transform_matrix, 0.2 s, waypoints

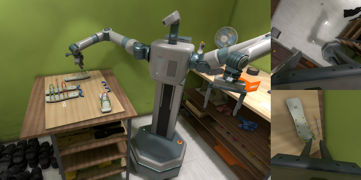R 68 -846 140, -51 -22 -83, -74 -40 55, 33. L 472 380 319, 0 0 -100, 0 -100 0, 128. Base. Camera 1315 276 833, -79 -34 -51, -42 91 4
right matrix: 0.450 -0.735 -0.507 0.068 -0.892 -0.398 -0.215 -0.846 -0.043 0.549 -0.835 0.140; gripper: 0.033
left matrix: 1.000 0.001 -0.001 0.472 0.001 -1.000 0.000 0.380 -0.001 0.000 -1.000 0.319; gripper: 0.128
base: 0.000 0.000 0.000

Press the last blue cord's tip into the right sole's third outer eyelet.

right matrix: 0.520 -0.636 -0.570 0.060 -0.826 -0.545 -0.146 -0.860 -0.218 0.547 -0.808 0.137
left matrix: 1.000 0.001 -0.002 0.472 0.001 -1.000 0.000 0.380 -0.002 0.000 -1.000 0.318
